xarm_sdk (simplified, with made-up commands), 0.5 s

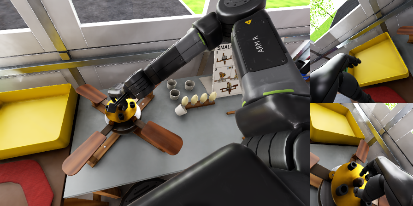R 441 -67 168, 8 3 -100, 89 44 8, 19, tips 15 23 124, 16 70 125, 7 43 74, -10 40 66, -22 39 59. L 446 351 324, 0 0 -100, -100 0 0, 96, tips 15 12 123, 21 -106 124, 4 -106 125, -13 -107 122, -28 -104 102. Base. Head -28 52. Camera 60 -34 642, 54 -29 -79, -47 -88 0
right.set_servo_cartesian([441.3, -67.1, 167.7, 175.2, 0.3, 116.1])
right.set_gripper_position(165)
right.move_thumb(15.1, 23.1, 124.0)
right.move_index(15.5, 70.3, 125.0)
right.move_middle(6.6, 43.2, 74.4)
right.move_ring(-9.9, 40.1, 65.8)
right.move_little(-21.6, 39.1, 59.4)
left.set_servo_cartesian([446.1, 351.5, 324.4, 179.9, -0.2, -90.0])
left.set_gripper_position(850)
left.move_thumb(15.0, 12.0, 123.1)
left.move_index(21.1, -105.7, 124.2)
left.move_middle(4.0, -106.2, 125.3)
left.move_ring(-12.5, -106.9, 121.5)
left.move_little(-28.1, -104.4, 102.2)
base.move(0.0, 0.0, 0.0)
head.move(-28.0, 52.1)

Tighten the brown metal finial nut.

right.set_servo_cartesian([443.2, -67.3, 165.6, 174.9, 0.1, 124.5])
right.set_gripper_position(162)
right.move_thumb(15.0, 23.3, 124.0)
right.move_index(15.5, 70.1, 124.9)
right.move_middle(6.6, 43.5, 74.0)
right.move_ring(-9.9, 40.1, 65.7)
right.move_little(-21.4, 38.9, 59.2)
left.set_servo_cartesian([446.6, 351.9, 324.5, 179.9, -0.1, -89.9])
base.move(-0.2, 0.0, 0.0)
head.move(-27.9, 52.0)
